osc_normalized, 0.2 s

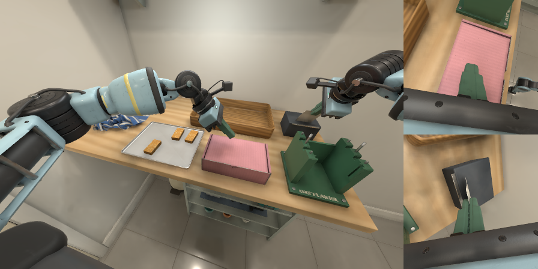R 768 -251 152, 60 0 -80, 80 0 60, 0. L 589 34 117, 7 -67 -74, -99 -10 0, 0. Base. Head 17 39. Camera 226 25 402, 74 22 -63, 29 -96 0

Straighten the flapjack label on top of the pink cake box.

[-0.131, 0.159, 0.135, -0.004, -0.082, 0.015, 0.99, 0.132, 0.070, 0.052, 0.000, 0.003, -0.080, 0.99, 0.000, 0.000, 0.000, 0.000, 0.000]
